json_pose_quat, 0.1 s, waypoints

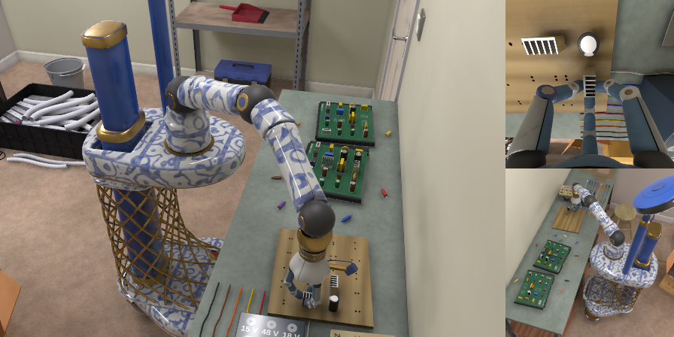R 495 -442 48, -1 0 -100, -47 -88 0, 14, tips 0 -17 146, 12 9 146, -12 7 145. Base. Camera 512 -1126 940, -17 78 -61, 98 22 0
{"arm": {"position": [0.495, -0.442, 0.048], "rotation": [0.000, -0.970, 0.242, 0.005], "gripper": 0.014, "thumb": [0.000, -0.017, 0.146], "index": [0.012, 0.009, 0.146], "middle": [-0.012, 0.007, 0.145]}, "base": [0.000, 0.000, 0.000]}

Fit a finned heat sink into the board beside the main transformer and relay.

{"arm": {"position": [0.495, -0.442, 0.051], "rotation": [-0.001, -0.971, 0.240, 0.005], "gripper": 0.000, "thumb": [0.000, -0.007, 0.142], "index": [0.003, 0.001, 0.140], "middle": [-0.002, 0.002, 0.141]}, "base": [0.000, 0.001, 0.000]}
